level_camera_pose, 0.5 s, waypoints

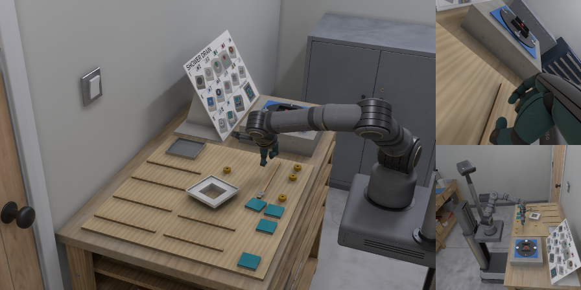R 172 881 1414, 1 100 2, 54 -2 84, 15, tips 15 20 90, 14 59 91, 5 37 62. Base. Camera 947, 1 50 86, 100 -2 0
R543720604501600502554498584015t500500500i500500500m500500500 B500500500

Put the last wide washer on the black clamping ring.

R537728579501600502535498594016
